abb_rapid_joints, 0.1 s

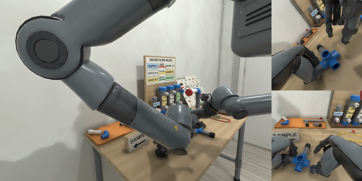R joints 22 26 -78 103 2 -45 86, 360 141 68, -24 46 -86, 94 32 -9, 22, tips 17 20 124, 26 74 125, 6 44 74, -13 40 66. L joints -5 66 -72 118 -34 -62 118, 317 239 19, 10 0 -100, -95 -30 -9, 13, tips 18 -32 123, 25 -62 124, 6 -60 124, -14 -43 56. Torso joints 753. Camera -173 343 351, 99 1 -16, 1 -100 -4
T_ROB_R: MoveAbsJ [21.9,26.1,-78.3,103.4,2.1,-44.7,85.6], vmax, fine, tool0;
T_ROB_R: g_MoveTo 21.9;
T_ROB_R: Set_thumb [16.8,20.3,123.9];
T_ROB_R: Set_index [25.9,73.6,125.5];
T_ROB_R: Set_middle [5.6,43.8,74.2];
T_ROB_R: Set_ring [-13.1,39.8,66.2];
T_ROB_L: MoveAbsJ [-4.9,66.2,-71.5,117.6,-34.2,-62.0,117.9], vmax, fine, tool0;
T_ROB_L: g_MoveTo 13.3;
T_ROB_L: Set_thumb [18.2,-31.6,122.7];
T_ROB_L: Set_index [24.9,-62.5,124.3];
T_ROB_L: Set_middle [5.6,-60.5,123.8];
T_ROB_L: Set_ring [-13.6,-43.1,56.4];
Set_torso [752.7];

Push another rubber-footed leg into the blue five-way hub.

T_ROB_R: MoveAbsJ [22.4,26.5,-78.3,104.8,2.3,-46.7,85.2], vmax, fine, tool0;
T_ROB_R: g_MoveTo 22.1;
T_ROB_R: Set_thumb [16.8,20.0,123.9];
T_ROB_R: Set_index [25.7,73.3,125.4];
T_ROB_R: Set_middle [5.6,43.8,74.4];
T_ROB_R: Set_ring [-13.2,39.8,66.4];
T_ROB_L: MoveAbsJ [-0.9,72.1,-73.3,115.8,-38.1,-47.5,114.8], vmax, fine, tool0;
T_ROB_L: g_MoveTo 0.4;
T_ROB_L: Set_thumb [25.6,-74.9,98.5];
T_ROB_L: Set_index [22.9,-38.9,113.9];
T_ROB_L: Set_middle [5.6,-40.4,112.8];
T_ROB_L: Set_ring [-13.5,-43.2,56.4];
